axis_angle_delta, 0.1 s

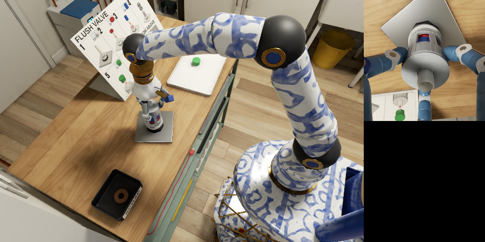R 562 33 126, 0 0 -100, 65 76 0, 50, tips 0 -31 146, 29 17 146, -29 18 146. Base. Camera 248 400 761, 26 -48 -84, -90 -44 -3

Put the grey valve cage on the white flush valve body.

position: 0.0 0.1 -0.1; rotation: 0.00 0.00 -1.00 27.5; gripper: 3.5; thumb: 0.0 2.5 -1.1; index: -3.2 -1.8 -1.7; middle: 3.4 -1.8 -1.8
base: 0.0 0.0 0.0
